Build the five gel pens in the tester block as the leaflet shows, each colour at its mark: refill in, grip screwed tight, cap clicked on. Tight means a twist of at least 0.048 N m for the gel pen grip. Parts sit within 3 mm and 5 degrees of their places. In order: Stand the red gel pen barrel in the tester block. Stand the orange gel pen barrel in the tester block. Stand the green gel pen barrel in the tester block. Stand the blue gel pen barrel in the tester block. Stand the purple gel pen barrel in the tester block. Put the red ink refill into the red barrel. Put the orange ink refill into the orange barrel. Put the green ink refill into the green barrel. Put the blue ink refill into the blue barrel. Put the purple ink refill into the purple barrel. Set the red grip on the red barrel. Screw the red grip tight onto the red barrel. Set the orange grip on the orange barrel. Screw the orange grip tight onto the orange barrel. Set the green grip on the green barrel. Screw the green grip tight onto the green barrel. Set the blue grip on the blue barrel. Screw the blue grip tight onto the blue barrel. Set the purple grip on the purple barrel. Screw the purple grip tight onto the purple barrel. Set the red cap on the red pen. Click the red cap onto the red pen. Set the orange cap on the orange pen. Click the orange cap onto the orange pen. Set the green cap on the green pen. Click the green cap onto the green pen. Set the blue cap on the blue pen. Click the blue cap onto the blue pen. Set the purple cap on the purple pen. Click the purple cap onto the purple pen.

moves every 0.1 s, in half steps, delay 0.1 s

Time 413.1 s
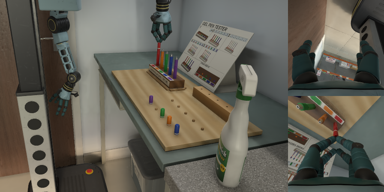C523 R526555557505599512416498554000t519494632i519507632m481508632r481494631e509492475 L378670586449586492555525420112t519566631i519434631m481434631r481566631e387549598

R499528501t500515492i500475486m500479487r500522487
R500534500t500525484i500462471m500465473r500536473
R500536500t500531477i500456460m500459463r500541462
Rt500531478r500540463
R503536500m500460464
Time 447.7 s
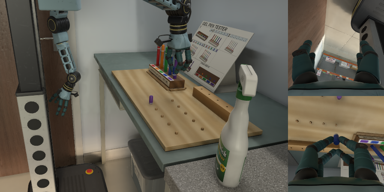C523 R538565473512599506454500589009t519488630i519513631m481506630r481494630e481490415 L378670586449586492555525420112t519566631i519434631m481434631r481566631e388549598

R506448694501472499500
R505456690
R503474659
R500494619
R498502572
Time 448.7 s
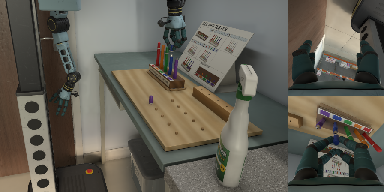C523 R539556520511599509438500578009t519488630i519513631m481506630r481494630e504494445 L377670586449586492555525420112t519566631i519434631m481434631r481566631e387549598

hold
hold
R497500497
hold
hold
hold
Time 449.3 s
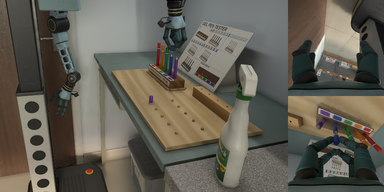C523 R539556520511599509438500578009t519488630i519513631m481506630r481494630e504494445 L378670586449586492555525420112t519566631i519434631m481434631r481566631e387549598

hold
R499506496
R499514496501500499500e497498494
R499522496
R497522497t500506498i500490497m500493497r500508497
R497516497t500502499i500497499m500497499r500503499
Rt500499500i500501500m500501500r500499500
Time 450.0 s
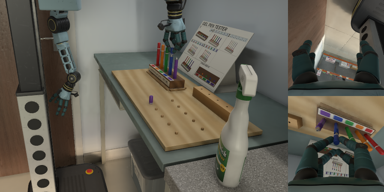C523 R539559519512599510438500578009t519488630i519514631m481506630r481494630e503495444 L378670586449586492555525420112t519566631i519434631m481434631r481566631e388549598

Rt500497500i500503500m500503500r500497500
Rt500495500i500505500m500505500r500495500
Rt500493500i500506499m500509500r500491500
Rt500496501i500502500m500509501r500491501
Rm500507501
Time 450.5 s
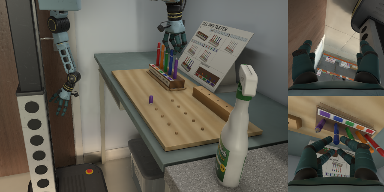C523 R539560519512599510438500578019t519483631i519518631m481511630r481489630e503495444 L378670586449586492555525420112t519566631i519434631m481434631r481566631e388549598

hold
R497496500r500498500
R497490500
R499476501m500501500r500499500
R500464503t500506500i500494500m500495500r500505500
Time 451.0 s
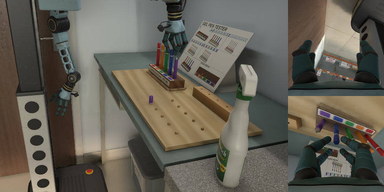C523 R539560519512599510438500578021t519481632i519519631m481518631r481482631e503495444 L378670586449586492555525420112t519566631i519434631m481434631r481566631e388549598

R500466503r500504500
R499476501t500506500i500494500m500495500r500505500
Rt500506500i500494500m500495500r500505500
R497494500t500506500i500494500m500495500
Rt500506499i500494500m500495500r500505500
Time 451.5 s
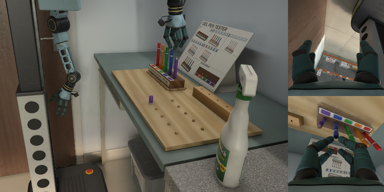C523 R540555520512599510438500578007t519488632i519512631m481512631r481487631e503493444 L378670586449586492555525420112t519566631i519434631m481434631r481566631e388549598

Rt500505499i500494500m500495500r500505500
Rm500495500r500505500
Rr500505500
R497502500t500504498i500494497m500495498r500504498
R497510500t500505498i500492496m500494497r500505497
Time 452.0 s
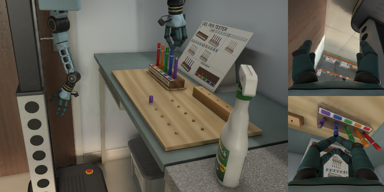C523 R539554520512599510438500578000t519494631i519507632m481507632r481493631e503493444 L378670586449586492555525420112t519566631i519434631m481434631r481566631e388549598

R497518500
R499522501t500507497i500489495m500491496r500508496
R499528501t500507497i500487494m500490495r500510496
R501534504t500508497i500486494m500489495r500511495
R501538501t500508497i500484493m500488494r500512495
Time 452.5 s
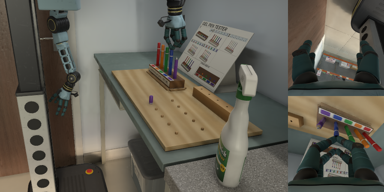C523 R539555520512599510438500578000t518495630i519508632m481505631r481493631e504494445 L377670586450586492555525420112t519566631i519434631m481434631r481566631e388549597

Rt500509497i500482492m500487494r500513494
Ri500481491m500486493r500514493
Rt500510496i500480490m500485492r500515492
Rt500511496i500479489m500484491r500516491
Rt500512495i500477488m500482490r500518490
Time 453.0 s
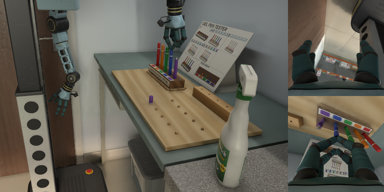C523 R539556520512599509438500578000t518496629i519508632m481505631r481494630e504494445 L377670586450586492555524420112t519566631i519434631m481434631r481566631e388549597

R504532499
R501512499t500513494i500475486m500480488r500520489
R499490490t500514494i500474486m500479488
R487490458t500515493i500473484m500478486r500522487
R470498419501502499500t500514493i500474485m500478487
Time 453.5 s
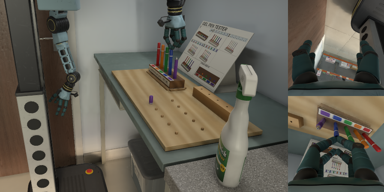C523 R539555520511599509438500578000t518497629i519507631m481505631r481494630e504494445 L377670586450586492555525420112t519566631i519434631m481434631r481566631e388549598

R451518380501514499500t500507496i500483490m500486492r500514492
R441540357500528500500t500494500i500500497m500502498r500498498
R438558348500546503500t500485501i500512499m500514500r500487500
R441568348498560504500t500485501i500513500m500515501r500486501
R441574351498570504500
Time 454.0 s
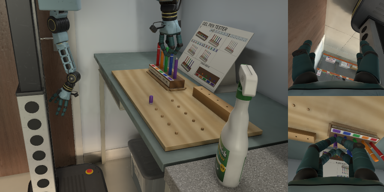C523 R530561495513599508452499588008t518487630i519511630m481511630r481488630e488493421 L377670586449586492555525420112t519566631i519434631m481434631r481566631e388549598

R442578355497574503500i500506501
R443580360499574501500
R447582370497568500500m500501500
R458576400499554499500
R472566433499538499500
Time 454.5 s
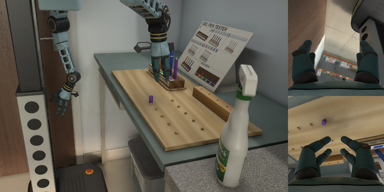C523 R520576468514599501496499600023t518480631i519520631m481520631r481480631e474490410 L378670586449586492555525420112t519566631i519434631m481434631r481566631e388549598

R485544465
hold
R497508497
hold
hold
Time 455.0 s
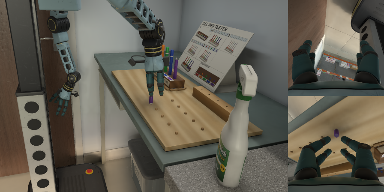C523 R517585460514599498512500599024t518480631i519520631m481520631r481480631e471490409 L378670586449586492555525420112t519566631i519434631m481434631r481566631e388549598

hold
R499500501500502500500
R499502501
R497514503
R498528504
R498538504
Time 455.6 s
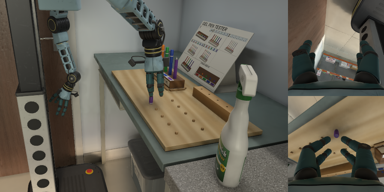C523 R517586460514599498513500599024t518480631i519520631m481520631r481480631e471490409 L378670586449586492555525420112t519566631i519434631m481434631r481566631e388549598

R498538504
R499528501
hold
hold
Rt500504500i500495500m500495500r500504500
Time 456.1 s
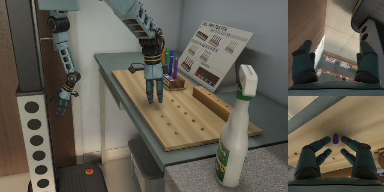C523 R517592460514599498513500599024t518480631i519520631m481520631r481480631e474493411 L378670586449586492555525420112t519566631i519434631m481434631r481566631e388549598

hold
Rt500504500i500495500m500495500r500505500
Rt500504500i500495500m500495500r500505500
Rt500504500i500495500m500495500r500504500
Rt500504500i500495500m500495500r500504500
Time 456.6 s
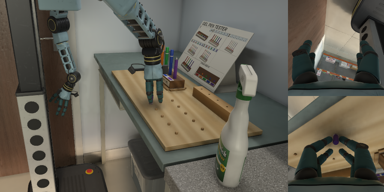C523 R517593460514599498513500599014t518485631i519514631m481515631r481485631e474493411 L378670586449586492555525420112t519566631i519434631m481434631r481566631e388549598

Rt500499500i500499500m500495500r500505500
Rt500499500m500495500
Ri500500499m500495500r500505500
Rm500495500r500505500
Rr500505500
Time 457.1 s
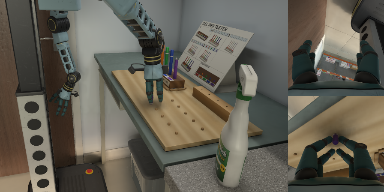C523 R517593460514599498513500599012t518485631i519513632m481507631r481491631e474493411 L378670586449586492555525420112t519566631i519434631m481434631r481566631e388549598

Rt500503499i500495499m500497499r500502499
Rt500506498i500490497m500492496r500507496
Rt500509496i500486494m500487493r500511493
Rr500512494
Rt500509497i500487495
